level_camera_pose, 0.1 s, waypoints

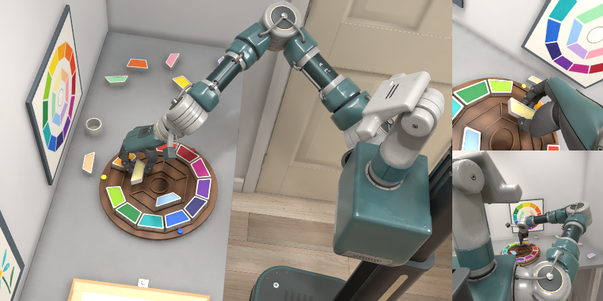R -90 1116 754, -1 99 -10, -99 0 13, 20, tips 15 29 124, 24 63 126, 6 64 125, -10 43 56, -22 42 51. Base. Camera 1181, 9 80 59, 99 -11 0
R478779439499599490401500513020t500500500i500500500m500500500r500500500l500500500 B500500500

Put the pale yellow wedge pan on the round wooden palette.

R477779438500599489400501510006t502519494i498490497m500492497r499500500l501500500 B501501500
